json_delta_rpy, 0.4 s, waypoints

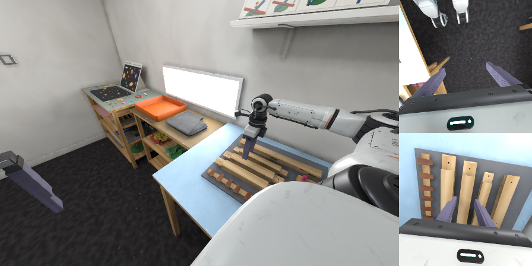R 303 -568 897, 0 0 -100, 9 -100 0, 55. L 426 113 1088, 0 0 -100, 0 100 0, 128. Base. Head -45 35. Camera 132 -62 1352, 58 -58 -57, -71 -71 0

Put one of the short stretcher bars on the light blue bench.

{"right": {"position": {"x": 4.2, "y": -0.1, "z": -68.6}, "rotation": {"roll": -0.3, "pitch": -0.1, "yaw": 0.5}}, "left": {"position": {"x": 0.1, "y": 0.0, "z": 0.0}}, "head": {"pan": 0.1, "tilt": 0.0}}
